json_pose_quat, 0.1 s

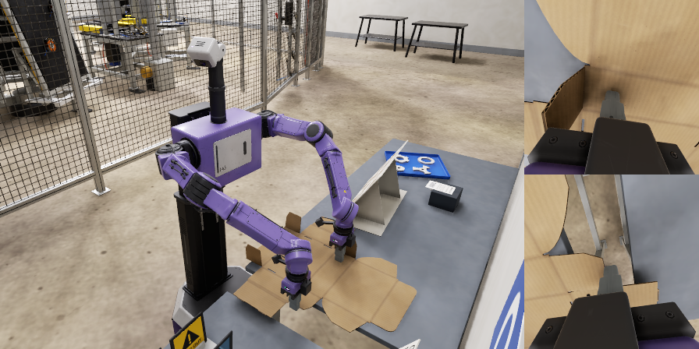R 625 -216 798, 0 -1 -100, 9 -100 1, 0. L 603 75 795, 0 1 -100, 8 -100 -1, 0. Base. Camera 1141 -919 1733, -60 64 -47, 73 68 0
{"right": {"position": [0.625, -0.216, 0.798], "rotation": [0.003, 0.999, 0.043, -0.002], "gripper": 0.000}, "left": {"position": [0.603, 0.075, 0.795], "rotation": [0.003, -0.999, -0.040, 0.000], "gripper": 0.000}, "base": [0.000, 0.000, 0.000]}

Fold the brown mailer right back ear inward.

{"right": {"position": [0.625, -0.207, 0.820], "rotation": [0.000, 0.999, 0.043, -0.003]}, "left": {"position": [0.602, 0.075, 0.790], "rotation": [0.002, -0.999, -0.039, 0.002]}}
